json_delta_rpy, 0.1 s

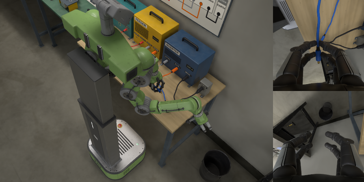R 333 -549 970, 29 -40 -87, 47 85 -23, 36, tips 18 -26 147, 18 26 146, -18 26 146, -18 -26 146. L 296 -145 1003, 11 -21 -97, 96 -23 16, 3, tips 18 7 147, 18 -12 147, -18 -13 146, -18 13 146. Base. Camera -492 -783 2337, 40 43 -81, 75 -66 1

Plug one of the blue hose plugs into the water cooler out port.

{"left": {"position": {"x": 0.4, "y": -0.6, "z": 8.3}, "rotation": {"roll": -3.0, "pitch": 0.0, "yaw": 4.8}, "grip": 0.00}}
